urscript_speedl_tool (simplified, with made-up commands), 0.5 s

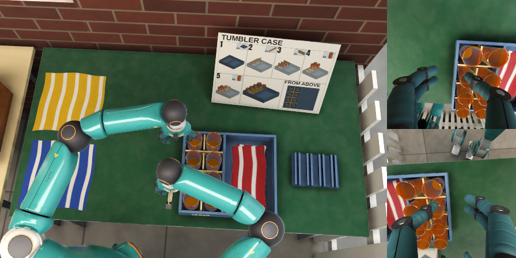R -73 1291 254, 1 100 -1, -100 1 6, 50, tips 0 -34 145, 12 33 147, -12 33 147. L -64 1294 428, 0 100 0, 100 0 -5, 50, tips 0 34 146, 12 -33 147, -12 -33 147. Base. Camera 1461, -1 94 34, 100 1 0

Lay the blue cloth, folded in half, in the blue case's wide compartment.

right: speedl(in_tool([0.000, 0.000, 0.000, 0.00, 0.00, 0.00]), a=5)
right: rq_move(154)
right: set_thumb([0.000, 0.000, 0.000])
right: set_index([0.000, 0.000, 0.000])
right: set_middle([0.000, 0.000, 0.000])
left: speedl(in_tool([0.000, 0.000, 0.000, 0.00, 0.00, 0.00]), a=5)
left: rq_move(154)
left: set_thumb([0.000, 0.000, 0.000])
left: set_index([0.000, 0.000, 0.000])
left: set_middle([0.000, 0.000, 0.000])
set_base([-0.071, 0.175, 0.003])
